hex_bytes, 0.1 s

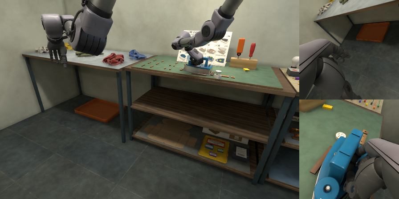R 338 294 1199, 6 94 34, 90 10 -42, 0, tips 17 42 103, 21 52 105, 5 44 64, -12 42 57, -27 39 53. L -447 211 869, 0 100 0, 47 0 -88, 96, tips 15 12 123, 26 -105 124, 5 -106 125, -16 -106 122, -40 -102 103. Base. Camera 1141, 0 43 90, 100 -1 0

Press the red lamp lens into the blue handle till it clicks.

7FF7FF805800800800FFF80080D7FC8007E97F5800800800800800800800800800800800800800800800000800800800800800800800800800800800800800800800800800800
